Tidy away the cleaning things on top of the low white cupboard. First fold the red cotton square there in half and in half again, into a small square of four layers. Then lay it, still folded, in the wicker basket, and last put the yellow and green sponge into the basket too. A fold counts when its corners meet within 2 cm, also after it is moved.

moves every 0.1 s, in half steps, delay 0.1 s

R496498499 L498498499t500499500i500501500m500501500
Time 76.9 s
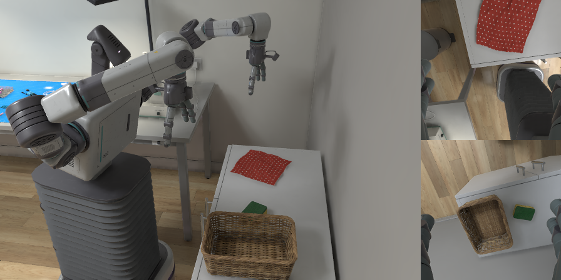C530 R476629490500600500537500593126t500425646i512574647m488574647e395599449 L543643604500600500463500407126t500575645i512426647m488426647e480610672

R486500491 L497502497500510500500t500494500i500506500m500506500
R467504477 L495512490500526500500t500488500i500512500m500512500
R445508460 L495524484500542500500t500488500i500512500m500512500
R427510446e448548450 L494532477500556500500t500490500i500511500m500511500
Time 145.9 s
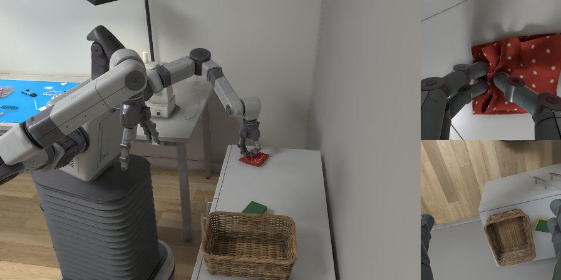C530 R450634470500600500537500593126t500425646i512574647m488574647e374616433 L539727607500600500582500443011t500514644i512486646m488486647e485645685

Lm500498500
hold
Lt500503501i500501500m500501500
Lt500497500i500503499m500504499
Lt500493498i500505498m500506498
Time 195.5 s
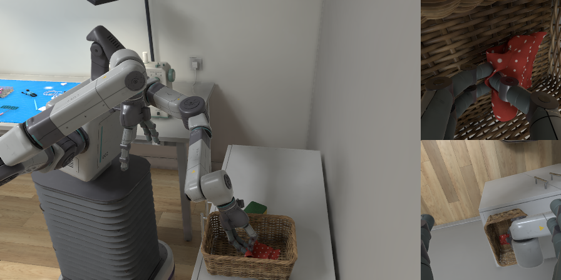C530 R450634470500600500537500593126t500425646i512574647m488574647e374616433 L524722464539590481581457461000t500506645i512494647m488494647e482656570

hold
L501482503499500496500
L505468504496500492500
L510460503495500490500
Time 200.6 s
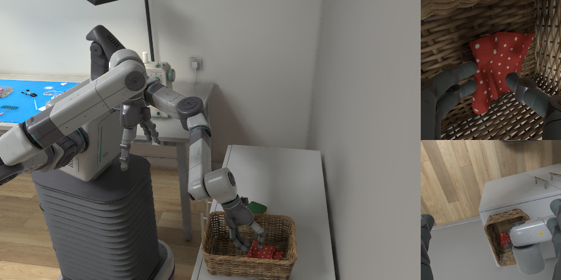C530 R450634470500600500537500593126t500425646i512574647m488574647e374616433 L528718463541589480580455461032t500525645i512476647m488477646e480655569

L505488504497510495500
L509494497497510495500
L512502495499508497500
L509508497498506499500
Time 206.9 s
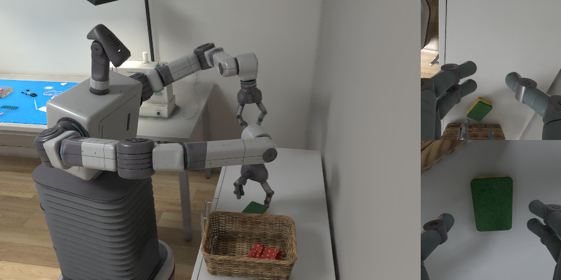C530 R532707505499600500418499557084t500449645i512550647m488550647e446638468 L538673579510599493599490498032t500525645i512476647m488476647e493634670

hold
hold
R497512503
R496530505
R496544505
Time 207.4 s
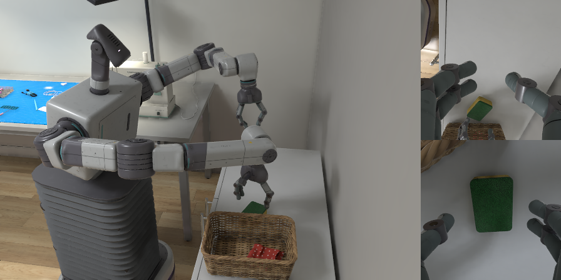C530 R532710506499600500418499557084t500449645i512550647m488550647e446640469 L537673579510599493599490498032t500525645i512476647m488476647e493634670

R498546506501498498500
R498546506
R499544504
R499538504
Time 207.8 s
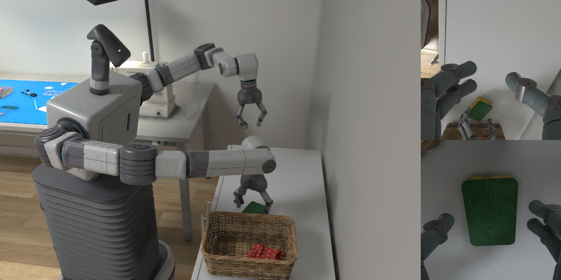C530 R533720507500600500417500556084t500449645i512550647m488550647e447645469 L537673579510599493599490498032t500525645i512476647m488476647e493634670

R499528502
hold
R496502499
hold
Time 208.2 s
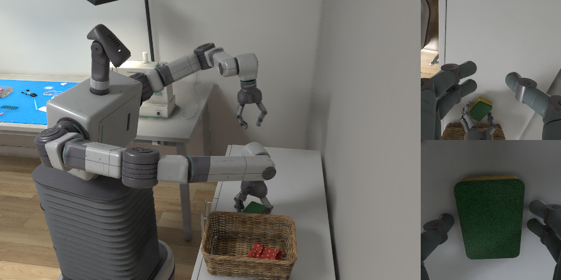C530 R533725507500600500417500556084t500449645i512550647m488550647e448647470 L537673579510599493599490498032t500525645i512476647m488476647e493634670

hold
Rt500505500i500498500m500498500
Rt500510500i500492500m500492500
Rt500513500i500489500m500489500
R498496499t500509500i500489500m500489500
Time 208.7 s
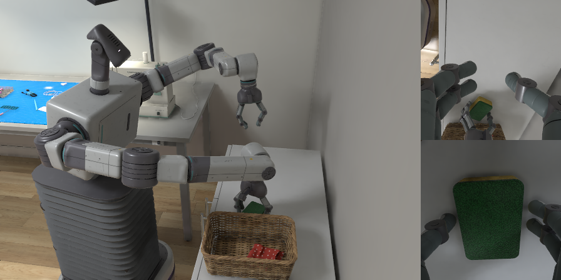C530 R533725507500600500417500556070t500458645i512544647m488544647e448647470 L538673579510599493599490498032t500525645i512476647m488476647e493634670

Ri500489500m500489500
Rt500504500i500495500m500495500
Ri500495500m500495500
Rt500505500i500496500m500496500
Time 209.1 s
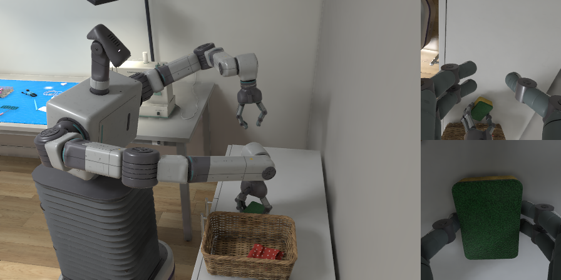C530 R533724507500600500417500556057t500462646i512536647m488536647e448647470 L537673579510599493599490498032t500525645i512476647m488476647e493634670

Rt500501500i500499500m500499500
Rt500505499i500496499m500496499
Rt500509499i500493499m500493499
Rt500510498i500492498m500492498
Rt500510499i500492499m500492499
Rt500509499i500492499m500493499
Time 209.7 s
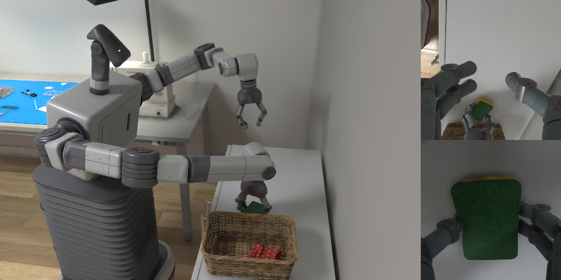C530 R533725507500600500417500556048t500467645i512532646m488532646e448647470 L537673579510599493599490498032t500525645i512476647m488476647e493634670

hold
Rt500506499
Rt500504500i500496500m500496500
R496494499t500502500i500497500m500497500
R496474499t500502500i500498500m500498500e505488506
R496450499t500502500
R498424499i500498500m500498500
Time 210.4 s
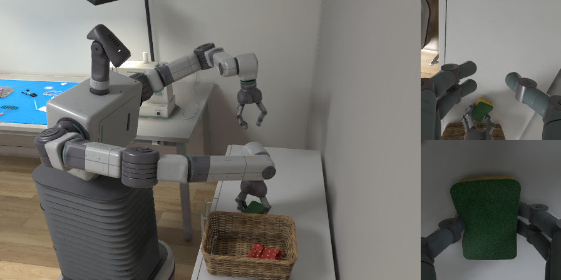C530 R533722507500600500417500556048t500466646i512532647m488531647e448644469 L538673579510599493599490498032t500525645i512476647m488476647e493635670

R498406499
R496396499500502500500m500498500
R494394492499506502500t500503499 L496498499
R485402474499518502500
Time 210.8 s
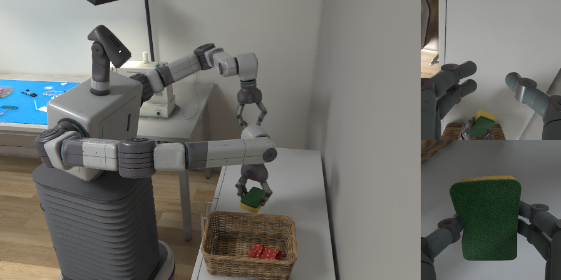C530 R533700507500600500418500558050t500465646i512532647m488532647e446635469 L537673579510599493599490498032t500525645i512476647m488476647e493634670

R473420452500534500500t500503499
R463452432500548500500
R457476422500558500500i500498499
R456494419500560500500e455490448
